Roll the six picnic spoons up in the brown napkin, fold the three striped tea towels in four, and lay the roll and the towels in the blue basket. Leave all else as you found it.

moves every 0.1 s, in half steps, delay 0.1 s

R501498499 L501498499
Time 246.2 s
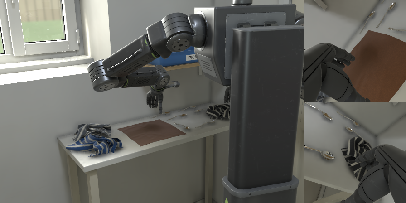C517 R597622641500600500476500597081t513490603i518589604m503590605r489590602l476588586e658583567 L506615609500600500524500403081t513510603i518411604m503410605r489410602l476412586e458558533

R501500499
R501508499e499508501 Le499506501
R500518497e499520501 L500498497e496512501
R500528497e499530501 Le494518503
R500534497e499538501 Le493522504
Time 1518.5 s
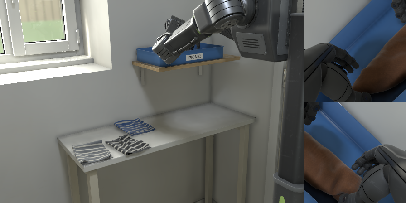C517 R553561679483598508435483574047t513510605i518569605m503569605r490570602l477572592e633547615 L523561660499598519537517409047t512490605i518431606m503431605r489430603l476428592e517539558

R501480499501500501500t500498500i500502500 L497480494503500500500t500502500m500498500l501499500
R503474497503500503500t500498500i500502500m501502500r500502500l500501500 L497474494504500502500t500502500i500498500m500498500r500498500l501498500
R503470497504500504500 L497470494504500502500e486482500
R504468496t500498500i500502500m500502500r500502500l501501500 L496468493504500502500t500502500m500498500l500499500e483478500
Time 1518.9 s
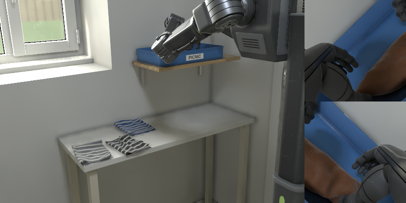C517 R554557679482598510436481574052t513507605i518572605m504572605r490572602l476574592e633546616 L522557660499598520537519409052t513493605i518428606m503428605r489428603l477425592e516538557

R504466496506500503500 L497464491504500502500e476472498
R506462495506500503500 L497462489506500503500i500499500r500499500e475472496
R507456493507500504500 L498458486508500503500e476478495
R512450492507500507500 L498452483510500502500e479484492
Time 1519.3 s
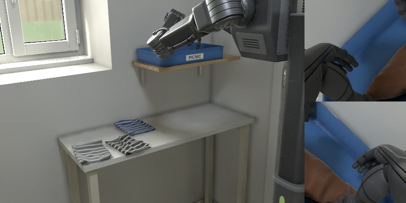C517 R554552679481597512436478574054t513506605i518573605m503573605r490573602l477575592e634545616 L521552659497597523537522410054t513494605i518427606m503427605r489427603l477425592e512535557

R514444489508500509500 L499446479511500503500
R516442485511500509500 L501440477513500505500
R517438484511500509500 L501438475514500506500
R516440485511500509500 L501440475513500505500
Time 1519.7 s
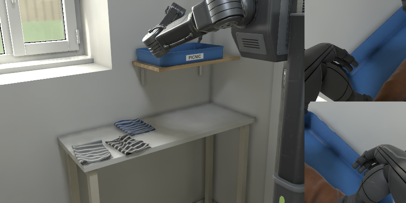C517 R556543678476595517438471573054t513506605i518573605m503573605r490574602l477575592e636545617 L521543656495595530536529412054t513494605i518427606m503427605r489427603l477425592e508533555

R512456489 L501458480508500503500
hold
L500492497
hold
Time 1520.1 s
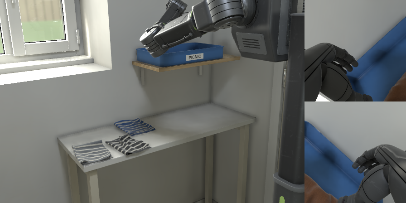C517 R558536676473594521439466571054t513506605i518573605m503573605r490574602l477575592e638544618 L521536654493594534536534413054t513494605i518427606m503427605r489427603l477425592e506532553

L501498499
hold
hold
B500504498
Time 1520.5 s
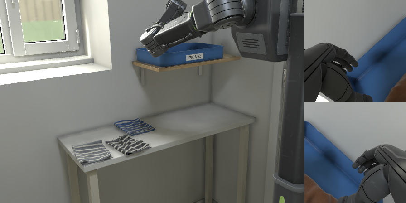C517 R558536676473594521439466571054t513506605i518573605m503573605r490574602l477575592e638544618 L521536654493594534536534413054t513494605i518427606m503427605r489427603l477425592e506531553

B500515493
B499530487
B499543481
B499551478
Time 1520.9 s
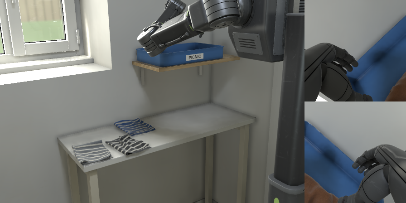C517 R557537675473594521441466573054t513506605i518573605m503573605r490574602l477575592e635544614 L520536653494594534533534412054t513494605i518427606m503427605r489427603l477425592e502532552

B499553478
B499548480
B499537483
B499522489
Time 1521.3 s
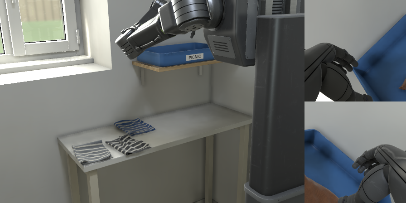C517 R545536665475594524445466576054t513506605i518573605m503573605r490574602l477575592e622544602 L506536646497594535528534410054t513494605i518427606m503427605r489427603l477425592e486532548

hold
hold
hold
hold
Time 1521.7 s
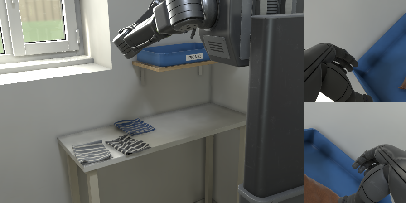C517 R547536665475594523446466577054t513506605i518573605m503573605r490574602l477575592e620544599 L508536647497594534527534410054t513494605i518427606m503427605r489427603l477425592e482531548

hold
hold
hold
hold
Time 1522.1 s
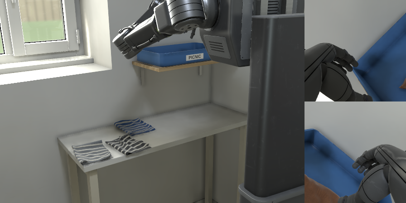C517 R546536665475594524446466577054t513506605i518573605m503573605r490574602l477575592e620544599 L507536646497594535527534410054t513494605i518427606m503427605r489427603l477425592e482531547

hold
hold
hold
hold
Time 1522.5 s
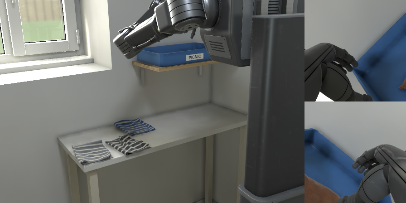C517 R546536665475594523446466577054t513506605i518573605m503573605r490574602l477575592e620544599 L507536647497594534527534410054t513494605i518427606m503427605r489427603l477425592e482532547

R514498459513500507500t500501500i500499500m500499500r500499500 L484496466503506503500m500501500r500501500
R532498423522502515500r500498500l500499500 L472492436506514503500t500496500i500501500l500501500
R547498395531502521500t500505500i500498500 L462490410507518504500t500490500i500504500m500503500
R548500388533502524500t500502500m500498500r500498500 L460488403507520504500t500499500i500499500m501500500r500502500l500502500
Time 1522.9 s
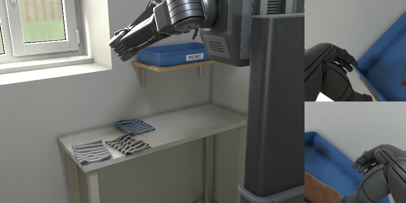C517 R549536659470590531449458575053t513507605i518572605m503572605r490572602l477574592e624549596 L504536641497593536522536409052t513492605i518427606m503428605r489427603l477426592e478533544

R545510394533502521500t500505500i500497500l500499500 L459492407507520504500t500496500i500503500m500503500
R542526408531502521500t500501500i500498500m500498500r500498500 L459498415504522504500t500503500i500501500m500501500
R536552430521504513500t500504500i500498500l500498500 L460508425496524504500
R531578451513506507500t500509499i500496500m500497500r500497500l500497500 L464516432487526504500t500502500i500501500m500501500r500502500l500501500
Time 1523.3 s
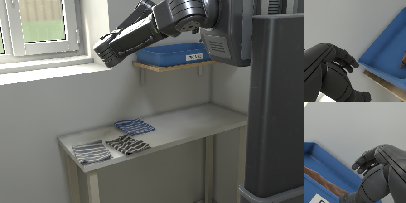C517 R557538642460578548456438565047t513510605i518570605m503570605r490570602l477572592e637562582 L498535625499592540510540409047t513489605i518430606m503430605r489429603l477428592e467535529

R528600468507508502500t500501500i500499500m500499500r500498500 L468524440483528505500
R526612475504508499500t500506500i500496500m500497500r500497500l500498500 L469526444482528504500t500499500i500502500l500501500
R526616478504508499500t500497500i500499500 L469528444482528504500t500495500m500501500
R526616478504508499500t500498500i500498500m500497500r500498500l500499500 L468528445482528504500t500499500m500501500r500501500l500501500
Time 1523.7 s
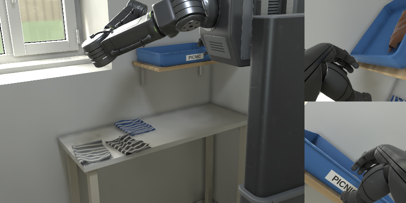C517 R561555637461575553460434564039t513516604i518566605m503568605r490568602l477569592e645571565 L492539615503595531494531405047t513490605i518431606m503431605r489431603l477429592e460533517

R529616475503508500500t500497500l500498500 L465530445482528504500t500496500i500502500m500502500
R532614470501508499500t500499500i500499500m500498500r500498500 L462534445482528504500t500500499i500500499m500501500r500502500l500501500
R538608461500508497500r500499500 L456538445484528504500t500501500i500501500m500501500
R542604455499506496500r500499500l500499500 L451540445487528504500t500501500m500501500l500501500
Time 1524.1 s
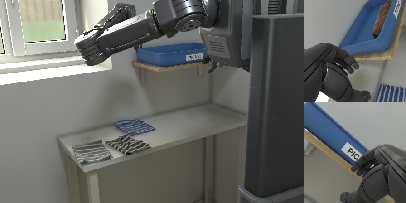C517 R566575632464574556463433565039t513513604i517565605m503565605r490566602l477567592e647576548 L486545605505598520477521405042t513487604i518433605m503432605r489432603l477430592e456530508

R547600448499506496500t500505500i500497500m500499500r500499500 L448540445489528505500i500501500
R550600445499506496500t500502500i500498500m500499500 L445542445489528505500r500501500l500501500
R550596442499506496500t500505500i500497500m500498500r500499500l500499500 L448544448489528505500t500495500i500503500m500501500l500501500
R548594441499506496500t500499500i500499500m500499500r500498500 L450546451489528505500t500499500i500501500
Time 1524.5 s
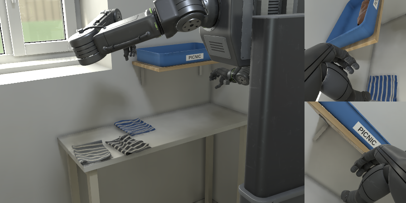C517 R574592624467575557464434566035t513516604i517563605m503564605r490565602l477567592e648577531 L476552596505599513461513409042t513488605i518434605m503433605r489433603l477431592e454528499

R549586435497504497500t500499500m500499500l500498500 L457546458489526505500t500495500i500503500m500502500
R550578425494504497500t500499500m500499500 L468546467491524505500t500501500i500499500m500501500e497496489
R552566415493504496500 L478546477491522505500i500499500
R554556408493504496500t500502500i500499500m500498500r500499500l500499500 L489546486493522504500
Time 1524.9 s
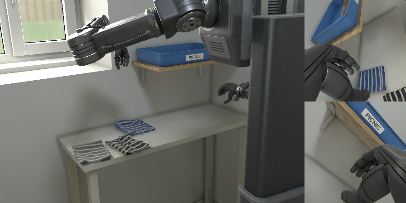C517 R583607612470577556464436568034t513516604i517562605m503563605r490563602l477565592e647575514 L469561588504600506447507416038t513485605i518435605m503435605r489433603l477432592e453528494

R552550404493504496500t500505499i500497499l500499500 L497546491494522505500
R554548402493504496500t500502500i500499500r500498500 L500546494496522504500t500501500
R552548401493504496500t500504500i500497500m500499500l500499500 L500546494496520504500
R551546405492504497500t500499500i500501500 L502544496496520504500
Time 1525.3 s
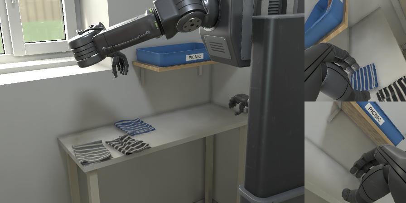C517 R592616596474580554464440572029t513519604i517560605m503561605r490562602l477564592e646569497 L468569587502600502436503423040t512487605i518434605m503435605r489433603l477432592e454530496

R536532433t500499500 L502530496496514504500
Ri500501500
hold
hold
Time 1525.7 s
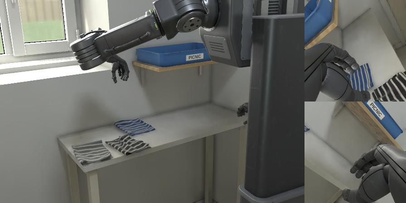C517 R597621585475582552464443574030t513518604i517561605m503560605r490561602l477563592e643563487 L467574586500600500430500428040t512487605i518434605m503435605r489433603l477432592e455532498

R503500500
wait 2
L504498499
R504500502 L506498500
hold
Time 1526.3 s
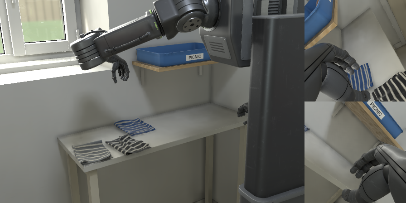C517 R597621585475582551464443574030t513518604i517561605m503560605r490561602l477563592e644563487 L467574586500600500430500428040t512487605i518434605m503435605r489433603l477432592e455532498

hold
hold
hold
B501500500
B507501496
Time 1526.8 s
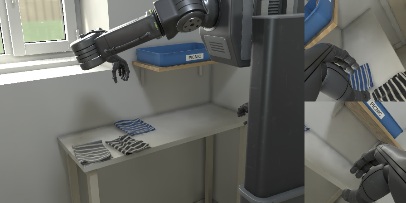C517 R598622586475582551464443574030t513518604i517561605m503560605r490561602l477563592e644563487 L468574587500600500430500428040t512487605i518434605m503435605r489433603l477432592e455532498

R501500499 B518503490
B532506482
B543508477
B550509473
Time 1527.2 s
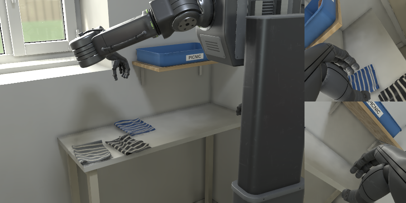C517 R596621591477582553467442575030t513518604i517561605m503560605r490561602l477563592e640563491 L467573597500600501428500431040t512487605i518434605m503435605r489433603l477432592e451532508

B553509471
B553508471
B547508474
B538506479
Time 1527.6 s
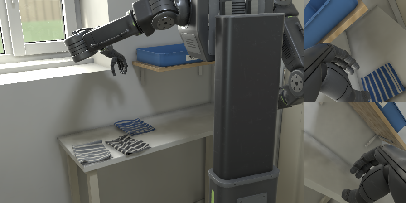C517 R591622611482582554473443578030t513518604i517561605m503560605r490561602l477563592e627563505 L462574627500600500422500437040t512487605i518434605m503435605r489433603l477432592e441532537

B527505485
B514502493
hold
hold
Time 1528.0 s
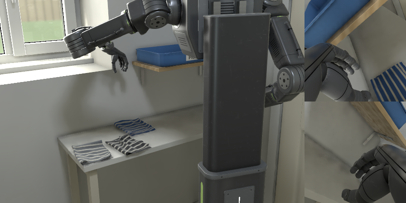C517 R590622619484582554476443579030t513518604i517561605m503560605r490561602l477563592e621563513 L462574640500600500420500440040t512487605i518434605m503435605r489433603l477432592e436532553

hold
hold
hold
hold
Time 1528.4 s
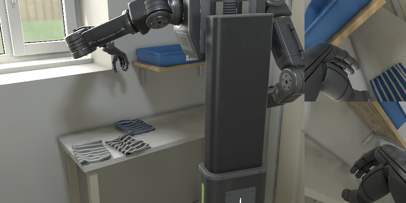C517 R591622617483582555476443579030t513518604i517561605m503560605r490561602l477563592e621563513 L463574638500600500420500440040t512487605i518434605m503435605r489433603l477432592e436532554

hold
hold
hold
hold
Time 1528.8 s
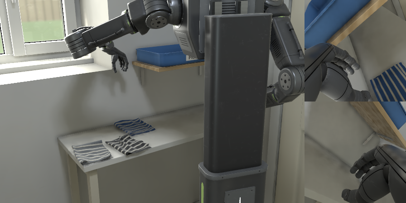C517 R591622618484582555476443579030t513518604i517561605m503560605r490561602l477563592e621563514 L462574639500600500420500440040t512487605i518434605m503435605r489433603l477432592e436532554

hold
hold
R501502499 L501502499
R503510497e500512500 L503510497e500512500
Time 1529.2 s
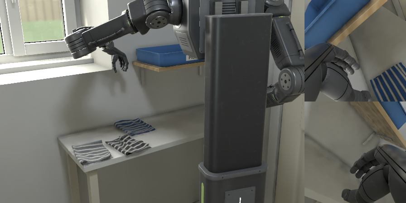C517 R591622618484582555476443579030t513518604i517561605m503560605r490561602l477563592e621563514 L462574639500600500420500440040t512487605i518434605m503435605r489433603l477432592e436532554

R503522497e500524500 L503520497e500524500
R503536497e501538499 L503534497e500538500
R501548499e500548500 L501544499e500546500
R501558499e497554503 L501556499e500554500
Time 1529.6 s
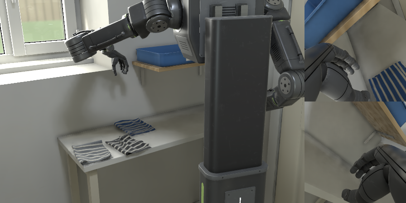C517 R591626618484582555476443579030t513518604i517561605m503560605r490561602l477563592e621567514 L462578639500600500420500440040t512487605i518434605m503435605r489433603l477432592e436535554

R501564499e493558504 L501564499e501558499
R503560500e497556503 L504560499e501556499
R503556500e499554501 L504554499e500554500
R503552500e500552500 L503550497e500552500
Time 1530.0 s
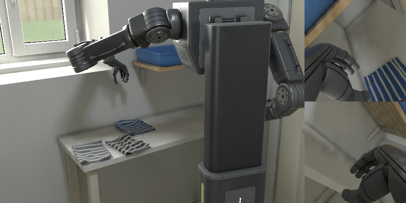C517 R591637618483582555476443579030t513518604i517561605m503560605r490561602l477563592e620576514 L462589639500600500420500440040t512487605i518434605m503435605r489433603l477432592e437545554

R503552497e500552500 L503550497e500552500
R503550497e501552499 L503550497e500552500
R503552497e501552499 L501550499e500552500
R501552499e500552500 L501550499e500554500
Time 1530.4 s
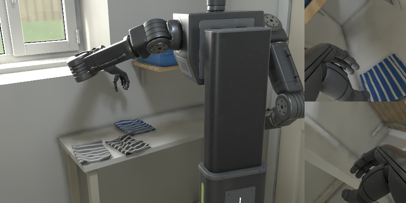C517 R591646618484582555476443579030t513518604i517561605m503560605r490561602l477563592e620585514 L463598639500600500420500440040t512487605i518434605m503435605r489433603l477432592e437554554

R501552499e500552500 L501550499e500552500
R501550499e500552500 L504550499e500552500
R501552499e500552500 L504550499e500552500
R501552499e500552500 L503550497e500552500
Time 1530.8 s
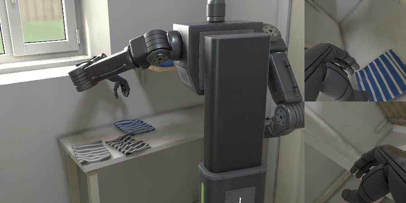C517 R591655618484582555476443579030t513518604i517561605m503560605r490561602l477563592e620594514 L463607639500600500420500440040t512487605i518434605m503435605r489433603l477432592e437563554

R501552499e500552500 L501550499e500552500
R501548499e501552499 L501548499e500552500
R501550499e501552499 L501550499e500552500
R501552499e500552500 L501550499e500552500
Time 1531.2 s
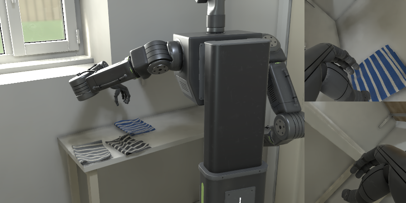C517 R591664618484582555476443579030t513518604i517561605m503560605r490561602l477563592e620603514 L462616639500600500420500440040t512487605i518434605m503435605r489433603l477432592e437572554

R503552500e500552500 L501550499e500552500
R503548500e501552499 L501548499e500550500
R501542499e506550497 L504542499e499550501
R501534499e507542496 L503532497e497542500
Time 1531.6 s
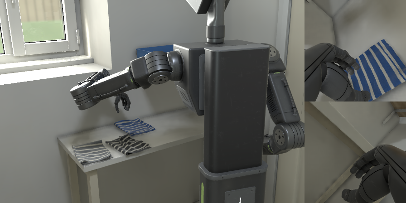C517 R591673618484582555476443579030t513518604i517561605m503560605r490561602l477563592e620612514 L462625639500600500420500440040t512487605i518434605m503435605r489433603l477432592e437581554

R501522499e506528497 L503518497e500528500
hold
hold
hold
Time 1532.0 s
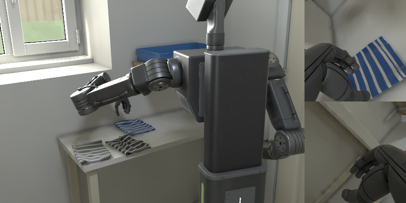C517 R591676618484582555476443579030t513518604i517561605m503560605r490561602l477563592e621618514 L462628639500600500420500440040t512487605i518434605m503435605r489433603l477432592e436587554

L501520504503502497500r500501500l500501500
L501542510504504493500t500499500
L502556514507506490500i500501500
R501500499 L504558513509506489500
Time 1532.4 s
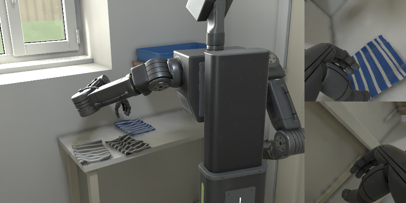C517 R591676618484582555476443579030t513518604i517561605m503560605r490561602l477563592e621618514 L463633640503600501419503441040t512487605i518434605m503435605r489434603l477433592e437588554

L503552511507506490500m500501500
L503548509507504493500
L503540506
L503534503501502499500
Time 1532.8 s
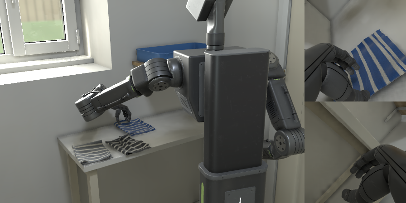C517 R591676618484582555476443579030t513518604i517561605m503560605r490561602l477563592e621618514 L463642642509599506418510444038t513486605i518435605m503435605r489434603l477433592e440593556

L503526500
L503524500
L503524500
L503522500
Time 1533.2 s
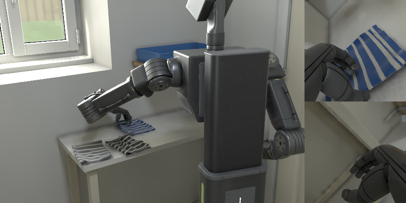C517 R591676618484582555476443579030t513518604i517561605m503560605r490561602l477563592e621618514 L463647643509599506417511445038t513486605i518435605m503435605r489434603l477433592e442596557

L501516499
hold
hold
hold
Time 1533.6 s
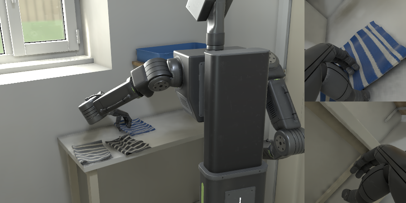C517 R591676618484582555476443579030t513518604i517561605m503560605r490561602l477563592e621618514 L463650643509599506417511444038t513486605i518435605m503435605r489434603l477433592e443597557

hold
L504500499
L504502499
L504504499
L501506499
L501506499
L501506499
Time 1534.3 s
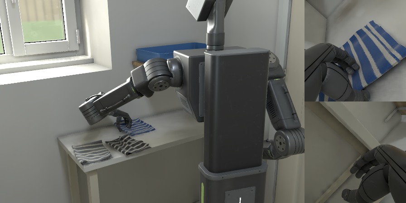C517 R591676618484582555476443579030t513518604i517561605m503560605r490561602l477563592e621618514 L463650643509599506418511444038t513486605i518435605m503435605r489434603l477433592e443598557

hold
hold
L501504499
Lt500498500i500502500m500502500r500503500l500502500
Lt500495500i500503500r500507500l500507500
